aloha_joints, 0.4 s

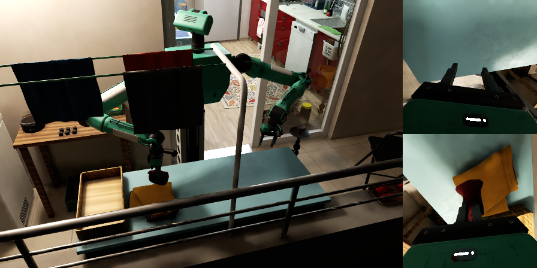R joints 51 69 -74 125 68 -81 -15, 420 -330 961, -1 0 -100, 94 -34 -1, 10. L joints 34 70 -55 129 73 -81 34, 386 299 971, -6 -16 -99, -33 -93 17, 59. Torso joints 772. Base. Camera 1570 -499 2013, -77 27 -58, 32 95 1
[0.600, 1.217, -0.968, 2.248, 1.277, -1.412, 0.589, 0.54, 0.896, 1.212, -1.290, 2.176, 1.187, -1.418, -0.259, 0.09, 0.772, 0.000, 0.000, 0.000]

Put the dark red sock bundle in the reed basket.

[0.601, 1.217, -0.968, 2.247, 1.277, -1.412, 0.589, 0.54, 0.889, 1.314, -1.266, 2.079, 1.253, -1.355, -0.486, 0.05, 0.772, 0.000, 0.000, 0.000]
